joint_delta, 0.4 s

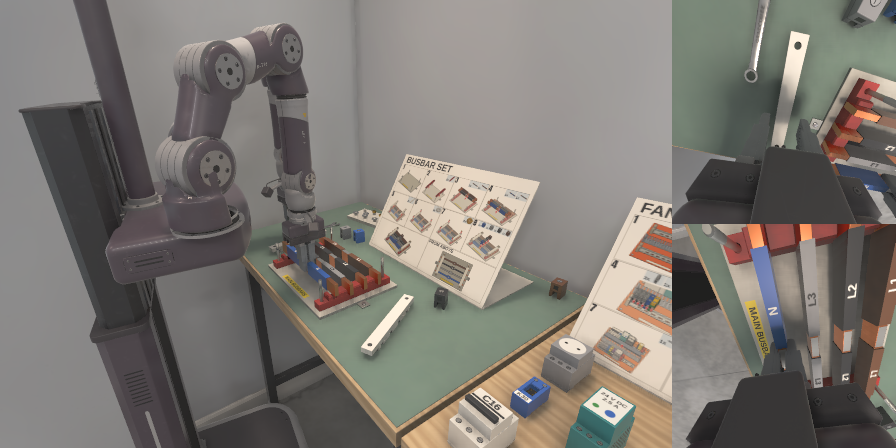R joints -32 23 42 116 -2 -1 -66, 275 -57 918, 0 0 -100, 99 16 0, 10. L joints -1 23 38 120 7 0 9, 313 186 932, 0 0 -100, 26 -97 0, 40. Torso joints 807. Base. Camera 60 -855 1361, 33 87 -38, 93 -37 -6

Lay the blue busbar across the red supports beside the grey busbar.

R498449597431484523518490 L500502497502501500500500 T499 B500500500
